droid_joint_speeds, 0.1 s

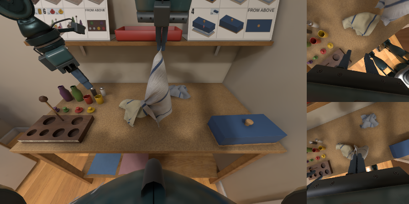R joints 148 12 -114 86 -56 80 -111, 459 -23 435, 42 -3 -91, -9 -100 -1, 2. L joints 136 58 -113 109 117 -83 -3, 426 235 327, 17 -20 -97, -77 -64 -1, 40. Torso joints 335. Base. Head 0 41. Camera 113 0 510, 75 0 -66, 0 -100 0

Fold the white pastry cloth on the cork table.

[0.00, -0.01, 0.00, 0.00, 0.00, 0.00, 0.01, 1.00, 0.00, 0.00, 0.00, 0.00, 0.00, 0.00, 0.00, 0.64, 0.000, 0.000, 0.000, 0.00, 0.00, 0.00]
